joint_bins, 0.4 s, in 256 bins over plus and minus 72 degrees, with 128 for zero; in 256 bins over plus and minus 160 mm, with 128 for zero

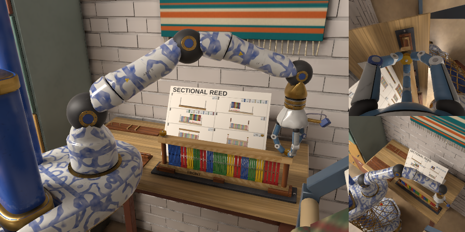R joints 31 56 -25 59 21 69 146, 502 -414 172, -1 -1 -100, -94 34 1, 20, tips 0 -19 145, 15 9 145, -16 9 146. Torso joints 585. Base. Camera -354 -722 664, 67 63 -39, 67 -74 -3

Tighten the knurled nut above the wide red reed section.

127 128 127 128 129 128 135 10 128 126 128 131 129 129 126 130 130 128 128 128 128
